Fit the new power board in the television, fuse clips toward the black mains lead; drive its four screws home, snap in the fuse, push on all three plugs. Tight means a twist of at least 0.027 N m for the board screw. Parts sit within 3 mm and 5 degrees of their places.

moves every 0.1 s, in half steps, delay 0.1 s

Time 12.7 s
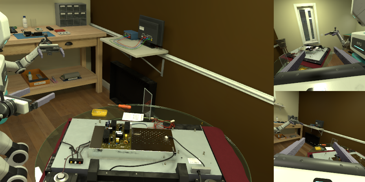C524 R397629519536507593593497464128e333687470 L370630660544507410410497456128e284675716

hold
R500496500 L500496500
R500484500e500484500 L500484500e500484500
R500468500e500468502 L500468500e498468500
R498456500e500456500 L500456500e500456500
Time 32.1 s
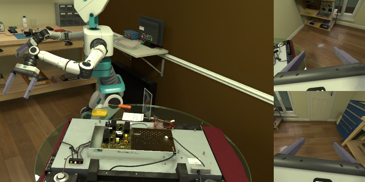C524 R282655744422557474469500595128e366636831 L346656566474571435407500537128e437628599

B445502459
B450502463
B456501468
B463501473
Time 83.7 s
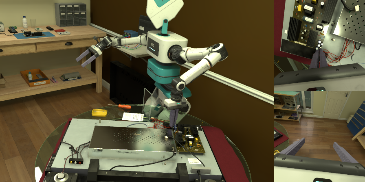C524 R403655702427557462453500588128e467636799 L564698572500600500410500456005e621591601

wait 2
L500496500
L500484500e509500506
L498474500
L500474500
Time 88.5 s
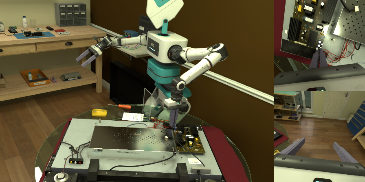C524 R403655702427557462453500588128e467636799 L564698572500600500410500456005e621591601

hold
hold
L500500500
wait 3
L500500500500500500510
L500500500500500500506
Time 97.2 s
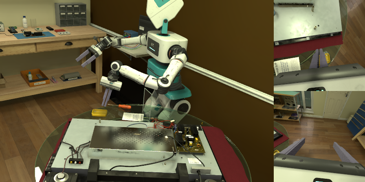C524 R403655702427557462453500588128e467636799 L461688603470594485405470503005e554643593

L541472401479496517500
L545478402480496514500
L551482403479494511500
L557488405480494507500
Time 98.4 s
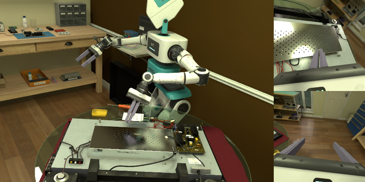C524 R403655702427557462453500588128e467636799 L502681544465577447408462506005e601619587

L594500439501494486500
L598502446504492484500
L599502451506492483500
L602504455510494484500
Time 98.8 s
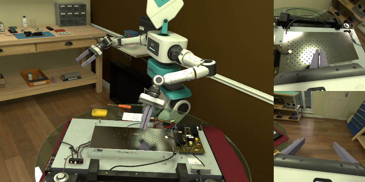C524 R403655702427557462453500588128e467636799 L523681531477581447404473501005e609608590

L603506460514496485500e527470517
L603506466516496485500
L606508471520494484500
L607508477522494485500
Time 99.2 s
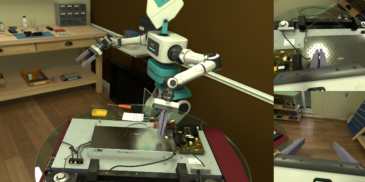C524 R403655702427557462453500588128e467636799 L546682522488589455401484495005e614602593

L608508482524496487500
L609506486525498490500
L608504490527498492500
L606504498528498495500
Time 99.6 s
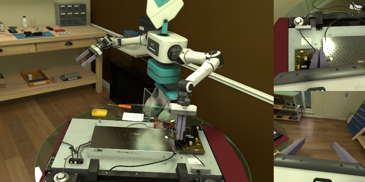C524 R403655702427557462453500588128e467636799 L570684518497596473401494490005e616600595

L607504502530498495500
L602504503530498497500
L592506504527498499500
L557518504517498498500
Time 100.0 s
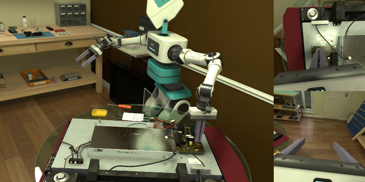C524 R403655702427557462453500588128e467636799 L593685518499600495401498488005e613605592

L522526503
L506520501
hold
hold
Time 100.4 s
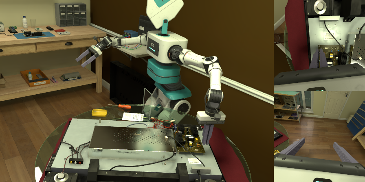C524 R403655702427557462453500588128e467636799 L598689519500600500401500487005e612607591

hold
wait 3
L499504487
L500510477
L499520479
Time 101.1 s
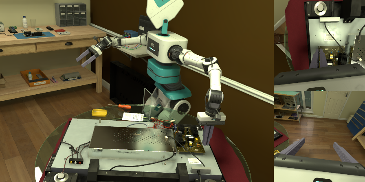C524 R403655702427557462453500588128e467636799 L598690516500600500401500487005e609611590

L502526484
L500528490
L499530496
L500524498
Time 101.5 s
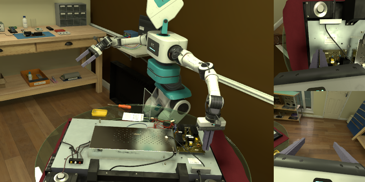C524 R403655702427557462453500588128e467636799 L598696514500600500401500487005e605616588

L502516500
L500508500
hold
hold
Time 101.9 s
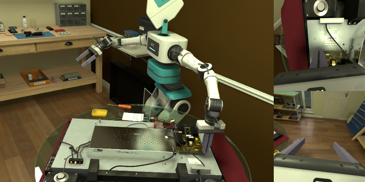C524 R403655702427557462453500588128e467636799 L598698514500600500401500487005e604617588

hold
L500502500
L500506500
hold
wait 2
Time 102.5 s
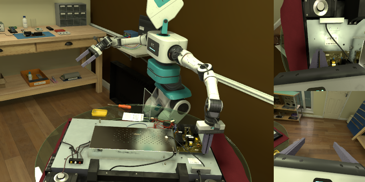C524 R403655702427557462453500588128e467636799 L598699514500600500401500487005e604617588

L501500502
hold
L503500503
L503500503
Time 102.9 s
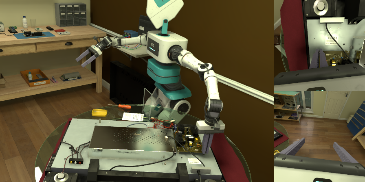C524 R403655702427557462453500588128e467636799 L599699514500600500401500487005e605616588

hold
hold
hold
hold
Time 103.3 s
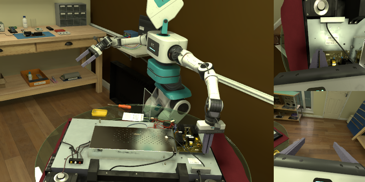C524 R403655702427557462453500588128e467636799 L599699514500600500401500487005e605616588

L500504500
L498508500
hold
L500504500
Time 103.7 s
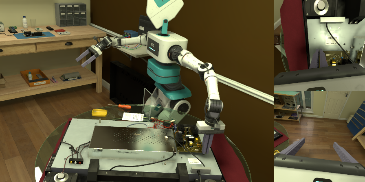C524 R403655702427557462453500588128e467636799 L599699514500600500401500487005e605617588

hold
hold
L500498500
L500492500
hold
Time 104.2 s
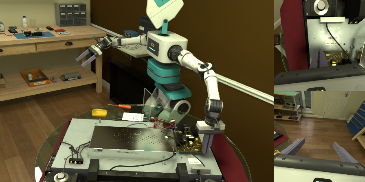C524 R403655702427557462453500588128e467636799 L599699514500600500401500487005e605616588

hold
hold
L500498502
hold
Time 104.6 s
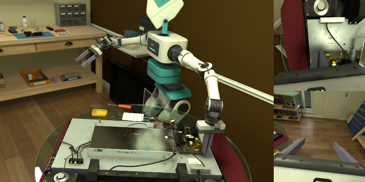C524 R403655702427557462453500588128e467636799 L599698514500600500401500487005e605616588

hold
hold
L500500500
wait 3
L500500500500500500510
L500500500500500500506
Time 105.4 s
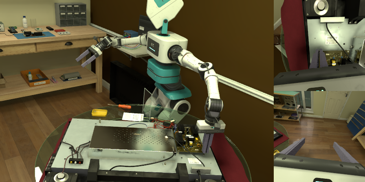C524 R403655702427557462453500588128e467636799 L599698514500600500401500487005e605616588

hold
hold
hold
hold
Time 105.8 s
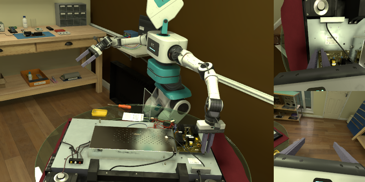C524 R403655702427557462453500588128e467636799 L599698514500600500401500487011e605616588

hold
hold
L500478500
L500454498
L498442500500504500500
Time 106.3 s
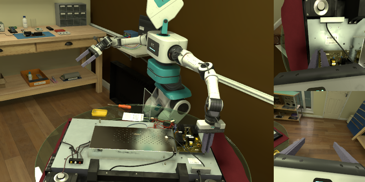C524 R403655702427557462453500588128e467636799 L599695514500600500401500487011e606614588

L496446501500508500500
L487464501500520500500
L479482501500532500500
L475496502500536500500
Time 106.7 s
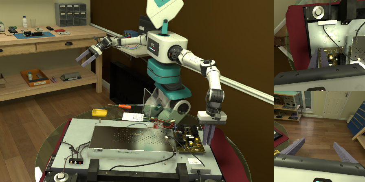C524 R403655702427557462453500588128e467636799 L597685514500600499400500498011e607612589

L475500502502536500500
L475500502502536500500
L475502500500536500500
L475500500500536500500
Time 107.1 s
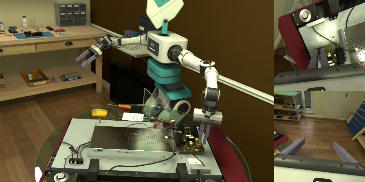C524 R403655702427557462453500588128e467636799 L591685515500600500404500526011e606613588

L477500502500536500500
L477502502500536500500
L477500502500536500500
L473500501500536500500
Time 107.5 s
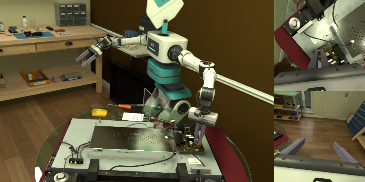C524 R403655702427557462453500588128e467636799 L586685515500600500415500552011e605615588

L475500500500536500500
L475500500500536500500
L475500502500536500500
L475500502500536500500
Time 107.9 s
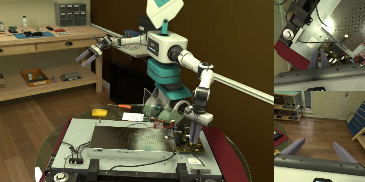C524 R403655702427557462453500588128e467636799 L580685515500600500432500574011e603617587

L477502500500536500500
L475502500500536500500
L475500500500536500500
L475500502500536500500
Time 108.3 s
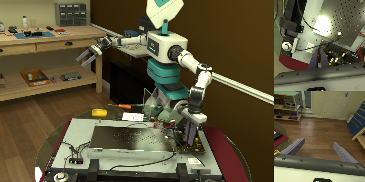C524 R403655702427557462453500588128e467636799 L575685516500600500456501590011e600619586

L477500502500536500500
L477500500500536500500
L477500500500532500500
L483504502500524500500
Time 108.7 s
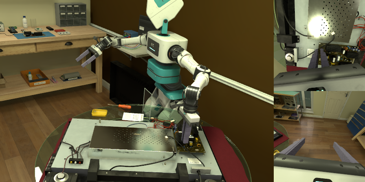C524 R403655702427557462453500588128e467636799 L570685516500600500482501598011e597621586

L489506501502516500500
L496504501502508500500
hold
hold
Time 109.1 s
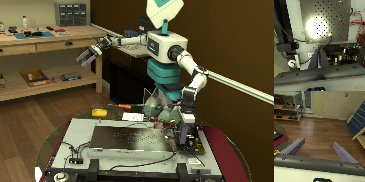C524 R403655702427557462453500588128e467636799 L568686516500600500492500600011e596622586

hold
hold
hold
L493508486498500500500
L490518475
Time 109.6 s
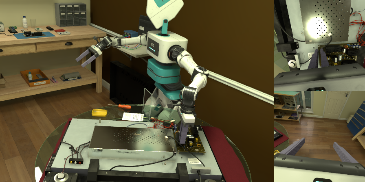C524 R403655702427557462453500588128e467636799 L567686515500600500492500600011e594623585

L488530481
L495538488
L499542496
L500538500
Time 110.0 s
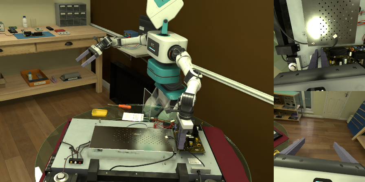C524 R403655702427557462453500588128e467636799 L566694512500600500492500600011e587627585

L499526506
L499512512
L500504516
L500500516
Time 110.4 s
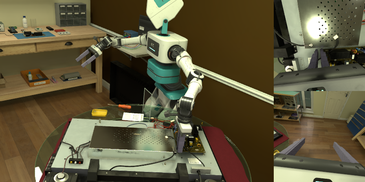C524 R403655702427557462453500588128e467636799 L566698515501600499492501600011e592627585

L499500512
hold
hold
hold
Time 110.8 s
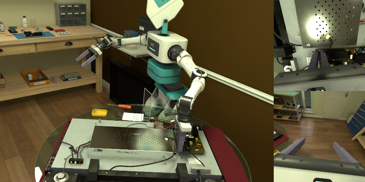C524 R403655702427557462453500588128e467636799 L566698516501600499492501600011e595626586

L498502501
L497506503
L499506504
L500504502
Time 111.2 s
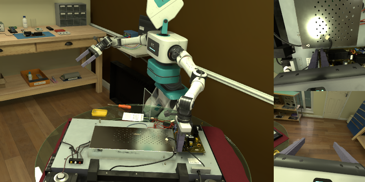C524 R403655702427557462453500588128e467636799 L566699516500600499492501600011e595626586

L500504502
hold
hold
hold
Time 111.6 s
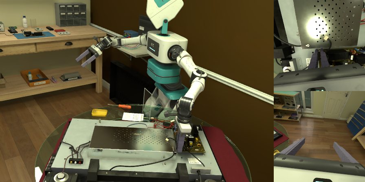C524 R403655702427557462453500588128e467636799 L566699516500600499492501600011e595627586

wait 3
L498500501502500500489
hold
L500500500500500500500
hold
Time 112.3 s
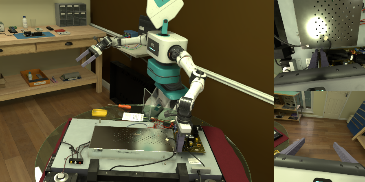C524 R403655702427557462453500588128e467636799 L565699516500600500493500600011e594627586

hold
hold
hold
hold
L502496500
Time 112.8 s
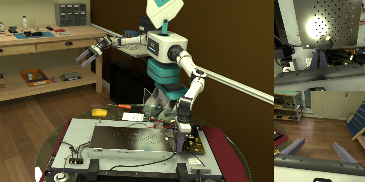C524 R403655702427557462453500588128e467636799 L565699516500600500493500600005e594627586

L502490500
L500486500
L500482498
L500480498
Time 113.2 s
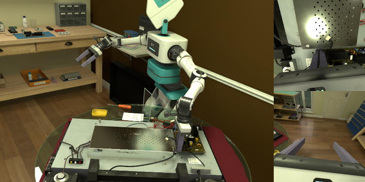C524 R403655702427557462453500588128e467636799 L565697516500600500492500600005e594626585

hold
hold
hold
L500500502
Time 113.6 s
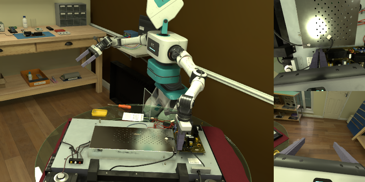C524 R403655702427557462453500588128e467636799 L565696516500600500492500600005e594626585

hold
hold
hold
hold
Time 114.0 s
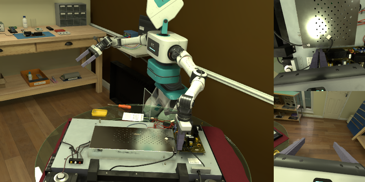C524 R403655702427557462453500588128e467636799 L565696516500600500492500600005e594626586

hold
L498504500
L496506501
hold
hold
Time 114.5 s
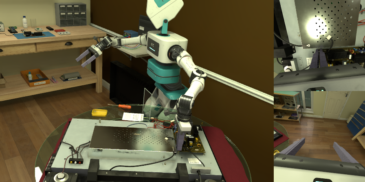C524 R403655702427557462453500588128e467636799 L565697516500600500492500600005e594626585

hold
L502504499
L502506499
hold
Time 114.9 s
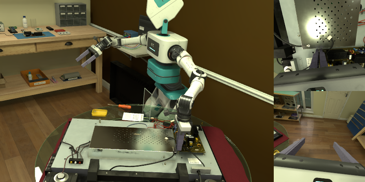C524 R403655702427557462453500588128e467636799 L565698516500600500492500600005e594627586

hold
hold
hold
L500500502
hold
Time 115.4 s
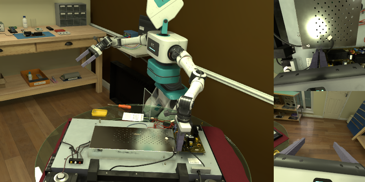C524 R403655702427557462453500588128e467636799 L565698516500600500492500600005e594627586

hold
hold
L500504500
L500508500
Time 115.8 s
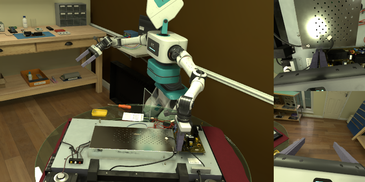C524 R403655702427557462453500588128e467636799 L565698516500600500492500600005e594627586

hold
hold
hold
L498494500
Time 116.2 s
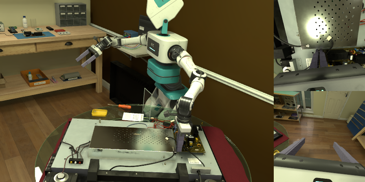C524 R403655702427557462453500588128e467636799 L565699516500600500492500600005e594627586

L498486500
L498478500
L498470500
L498466501
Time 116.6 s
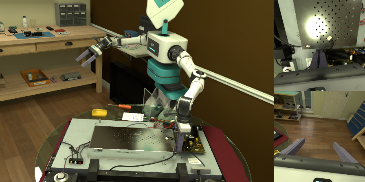C524 R403655702427557462453500588128e467636799 L565696516500600500492500600005e594626585

L500484502
L500500500
L500506500
L500508500
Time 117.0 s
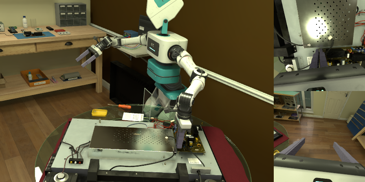C524 R403655702427557462453500588128e467636799 L565694516500600500492500600005e594625585

L500510500
hold
hold
hold
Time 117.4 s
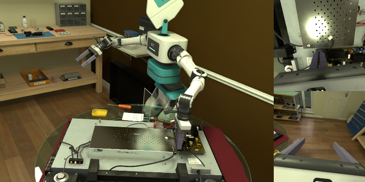C524 R403655702427557462453500588128e467636799 L565695516500600500492500600005e594626585

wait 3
L502504500
L502508500
L500508500
L500508500
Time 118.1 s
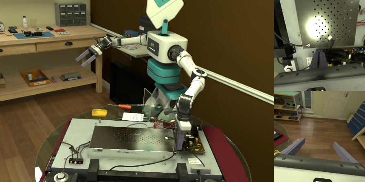C524 R403655702427557462453500588128e467636799 L565697516500600500492500600005e594626586

hold
hold
hold
L500504498
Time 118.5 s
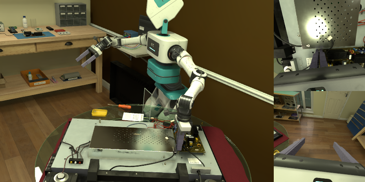C524 R403655702427557462453500588128e467636799 L565697516500600500492500600005e594626586

L500506498
L500504500
hold
hold
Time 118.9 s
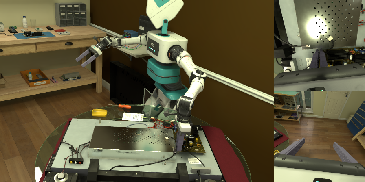C524 R403655702427557462453500588128e467636799 L565698516500600500492500600005e594627586

hold
L500502500
L500504500
hold
hold
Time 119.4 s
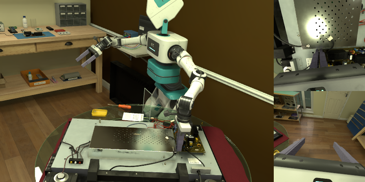C524 R403655702427557462453500588128e467636799 L565699516500600500492500600005e594627586

hold
L500502500
hold
L500504500
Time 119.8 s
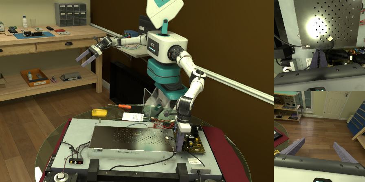C524 R403655702427557462453500588128e467636799 L565699516500600500492500600005e594627586

hold
hold
hold
hold
